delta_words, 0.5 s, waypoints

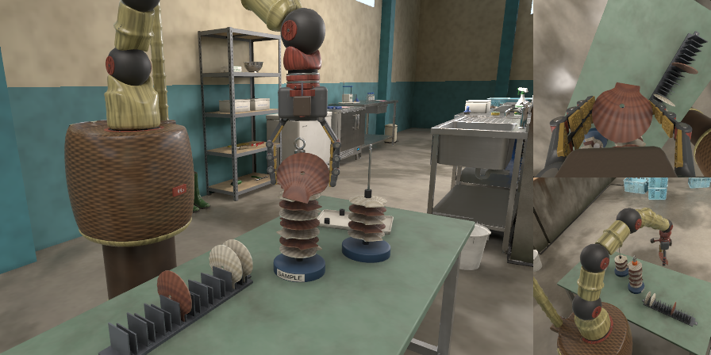R 70 184 750, 1 100 0, -99 1 13, 103. Base. Camera 490, 0 24 97, 100 2 0

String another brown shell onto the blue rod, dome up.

R right 116 up 36 away 99 tipnear 23 ccw 12 tipleft 2 close 9 B500500500
